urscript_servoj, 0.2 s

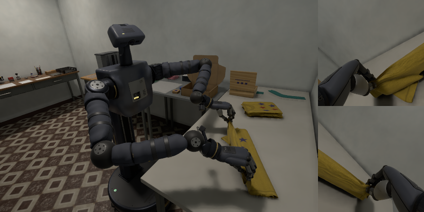R joints 62 33 -64 83 36 -37 33, 723 -99 88, 43 19 -88, 80 37 47, 0, tips 16 39 124, 24 52 126, 4 51 126, -12 47 121, -28 49 109. L joints 96 44 -117 121 19 -92 115, 571 229 87, 42 20 -88, -80 -37 -47, 1, tips 14 -35 125, 21 -50 126, 4 -52 126, -12 -47 122, -27 -49 110. Torso joints 593. Base. Camera 768 -598 561, -59 69 -42, 78 62 -8
servoj([1.0830, 0.5756, -1.1208, 1.4563, 0.6240, -0.6387, 0.5759]) # right
rq_move(255) # right
set_thumb([0.016, 0.039, 0.124]) # right
set_index([0.024, 0.052, 0.126]) # right
set_middle([0.004, 0.051, 0.126]) # right
set_ring([-0.012, 0.047, 0.121]) # right
set_little([-0.028, 0.049, 0.109]) # right
servoj([1.6693, 0.7674, -2.0409, 2.1147, 0.3371, -1.6003, 2.0053]) # left
rq_move(252) # left
set_thumb([0.014, -0.035, 0.125]) # left
set_index([0.021, -0.050, 0.126]) # left
set_middle([0.004, -0.052, 0.126]) # left
set_ring([-0.012, -0.047, 0.122]) # left
set_little([-0.027, -0.049, 0.110]) # left
set_torso([0.593])
set_base([0.000, 0.000, 0.0000])

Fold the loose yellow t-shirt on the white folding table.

servoj([1.1632, 0.5217, -1.1421, 1.3637, 0.7164, -0.6619, 0.5128]) # right
set_thumb([0.019, 0.069, 0.109]) # right
set_index([0.019, 0.033, 0.117]) # right
set_middle([0.005, 0.041, 0.121]) # right
set_ring([-0.012, 0.047, 0.122]) # right
servoj([1.7153, 0.7924, -2.0088, 2.0684, 0.4057, -1.5302, 1.9318]) # left
rq_move(255) # left
set_thumb([0.019, -0.069, 0.109]) # left
set_index([0.019, -0.031, 0.117]) # left
set_middle([0.005, -0.042, 0.121]) # left
set_ring([-0.012, -0.048, 0.122]) # left
set_little([-0.028, -0.049, 0.109]) # left
set_torso([0.594])
